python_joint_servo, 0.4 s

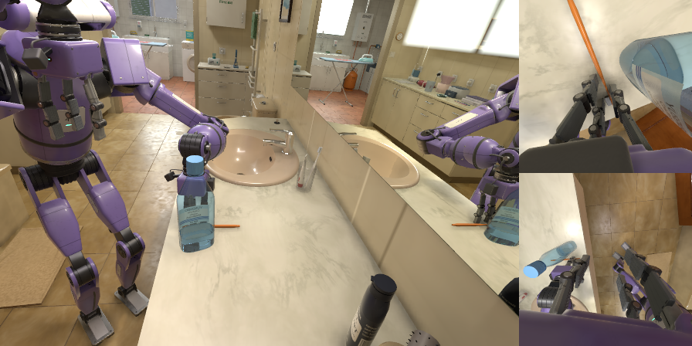R joints 151 75 -94 118 -56 89 133, 450 -99 1188, 0 0 -100, -88 -47 0, 60. L joints 55 52 -31 118 58 -98 96, 508 134 838, 10 -11 -99, 60 -79 15, 18. Torso joints 427. Camera 1050 -301 1413, -50 71 -49, 78 62 9
right.servo_j([2.635, 1.307, -1.643, 2.052, -0.980, 1.554, 2.320])
right.gripper.move(0.060)
left.servo_j([0.968, 0.903, -0.536, 2.067, 1.013, -1.710, 1.667])
left.gripper.move(0.018)
torso.move(0.427)

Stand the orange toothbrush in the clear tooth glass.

left.servo_j([0.967, 0.903, -0.536, 2.068, 1.013, -1.710, 1.667])
left.gripper.move(0.008)
